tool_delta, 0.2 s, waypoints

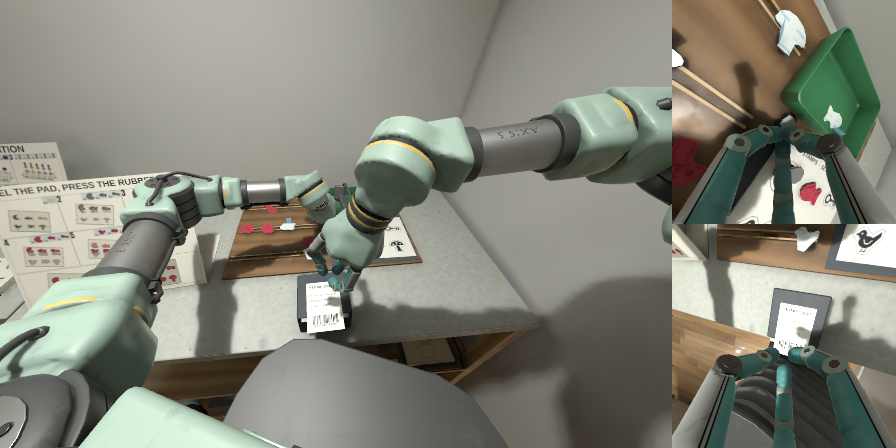R -7 339 240, -32 95 8, 92 33 -23, 13, tips 0 -15 147, 12 7 147, -12 7 147. L -27 497 578, 15 83 53, 13 -55 83, 0, tips 0 7 146, 6 -4 146, -5 -4 145. Base. Camera 540, 0 67 74, 100 0 0

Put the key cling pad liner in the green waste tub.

R500500500t500499500i501501500m500500500 L496526470503500500502t500487493i485510490m514509490 B500500500
